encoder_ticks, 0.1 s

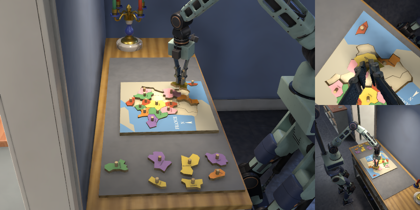R joints 7 44 -33 98 23 46 77, 457 -288 902, -6 -8 -100, -81 59 0, 10. Torso joints 386. Base. Camera 681 1034 1650, -8 -83 -55, -100 8 3
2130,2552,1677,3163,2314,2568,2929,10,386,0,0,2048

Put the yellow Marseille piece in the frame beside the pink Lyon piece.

2152,2572,1666,3161,2339,2566,2968,0,386,0,0,2048
